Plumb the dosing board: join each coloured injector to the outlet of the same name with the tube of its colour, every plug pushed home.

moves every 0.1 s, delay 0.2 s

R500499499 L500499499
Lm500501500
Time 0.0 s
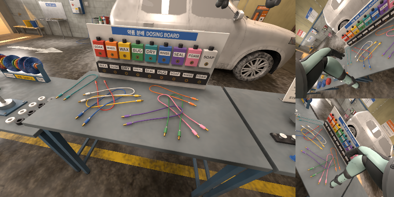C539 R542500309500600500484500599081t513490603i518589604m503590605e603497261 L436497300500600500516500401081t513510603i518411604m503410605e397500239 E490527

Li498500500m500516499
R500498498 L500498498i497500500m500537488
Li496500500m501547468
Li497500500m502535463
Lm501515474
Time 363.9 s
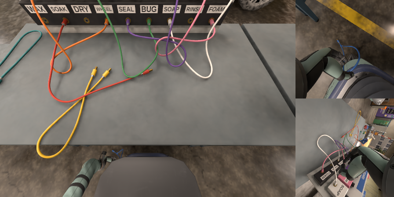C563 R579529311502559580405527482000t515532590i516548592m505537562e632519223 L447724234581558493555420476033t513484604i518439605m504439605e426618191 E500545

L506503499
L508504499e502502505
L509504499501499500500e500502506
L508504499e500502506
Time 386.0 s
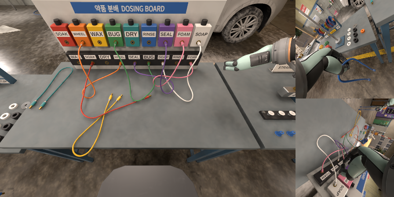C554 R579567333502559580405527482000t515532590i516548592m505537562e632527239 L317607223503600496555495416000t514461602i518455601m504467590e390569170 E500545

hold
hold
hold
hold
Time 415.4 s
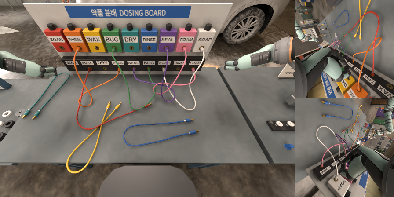C554 R579566332501559580405527482000t515532590i516548592m505537562e632527239 L417566325499559580405473519000t515471593i516453591m505465563e368561237 E500545

Lt500506504m500498505
Lt499507504m500498505
Lt499505503m500498505
Lt499504502m500498504
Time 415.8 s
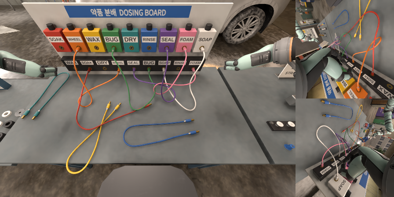C554 R579566332501560580405527482000t515532590i516548592m505537562e632527238 L417566325499560580405473519008t516478598i516453591m505463568e368561237 E500545

Lt499502502m500499503
Lt499502501m500500503
hold
Lt499501501m500500503
L502500498t498504502m499500507
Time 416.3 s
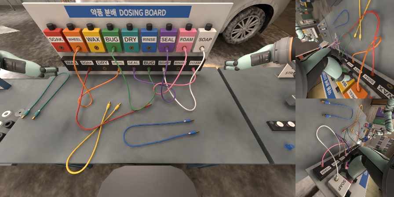C554 R579566332501560580405527482000t515532590i516548592m505537562e632527238 L417566325499560580405473519014t515484602i516453591m505461574e368561237 E500545

L510507495500502500500t498504502
L519515491500504500500t499503502m500500507
L529523487500508500500m500499507
L537529484500511500500m500499507
L540533483500513500500m500498507
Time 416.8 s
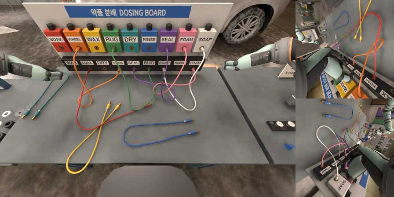C554 R579566332501560580405527482000t515532590i516548592m505537562e632527238 L421569324501560580406473521019t513488604i516453591m504462582e368563237 E500545

L541533483500514500500m500498507
L540533484500514500500m500497506
L538533486500513500500m500497506
L536537488500513500500m500496506
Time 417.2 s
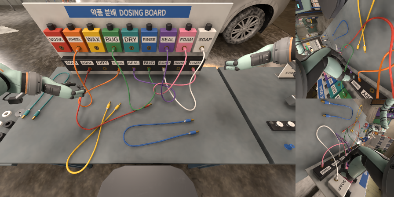C554 R579566332501560580405527482000t515532590i516548592m505537562e632527238 L439585317516559579412473538020t513489605i516453591m504460593e371573239 E500545

L533540490500513500500m500496506e519536510
L525537496500511500500m499496506e519534507
L515533502499508500500m499496505
L508526504499505500500
